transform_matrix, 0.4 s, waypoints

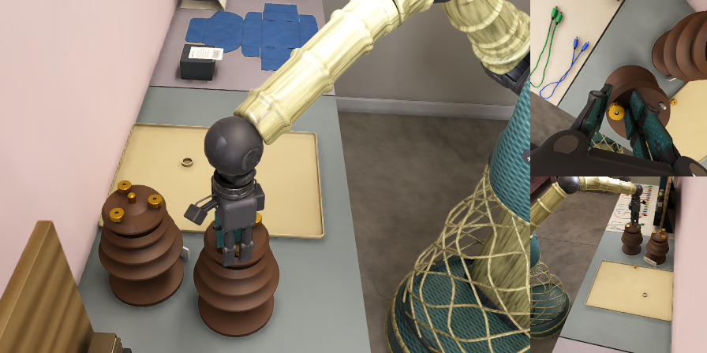R 936 -76 1064, 0 1 -100, -18 -98 -1, 32. Base. Camera 1189 420 1765, -39 -62 -69, -87 49 5
matrix: 0.984 -0.177 0.004 0.936 -0.177 -0.984 0.005 -0.076 0.003 -0.006 -1.000 1.064; gripper: 0.032
base: 0.000 0.000 0.000

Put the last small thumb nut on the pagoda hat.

matrix: 0.986 -0.169 0.003 0.933 -0.169 -0.986 0.005 -0.082 0.002 -0.006 -1.000 1.114
